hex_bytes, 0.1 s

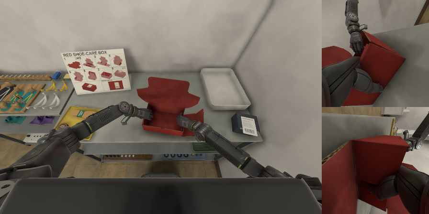R 134 672 369, 8 59 80, -100 1 10, 0, tips 17 35 103, 17 45 106, 3 43 105, -12 40 103, -24 40 92. L -88 688 380, 18 92 34, -97 12 21, 9, tips 10 -24 107, 19 -45 100, 4 -45 99, -10 -45 100, -23 -57 92. Base. Head 0 56. Camera 713, 0 83 56, 100 0 0

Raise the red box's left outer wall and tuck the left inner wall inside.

800800800800800800FFF8008008008008008008008008008008008008008008007E87E77D78587F27FEFFF800800800800800800800800800800800800800800800800800800800800
